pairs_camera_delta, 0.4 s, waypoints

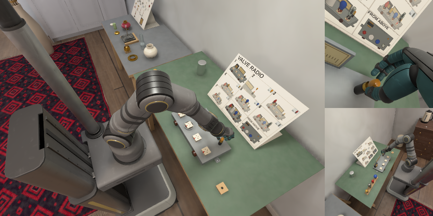R 289 145 797, 5 59 80, 100 -8 -1, 20, tips 12 23 105, 20 55 105, 6 56 105. Base. Camera 835, -5 -59 -81

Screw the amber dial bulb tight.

position x=+0 y=+2 z=-1 rotation rx=-2.4 ry=-31.7 rz=-42.7 grip=-1 thumb thumb_x=+0 thumb_y=+0 thumb_z=+0 index index_x=+0 index_y=+0 index_z=+0 middle middle_x=+0 middle_y=+1 middle_z=+0 | base forward=+0 left=+0 turn_left=+0.0
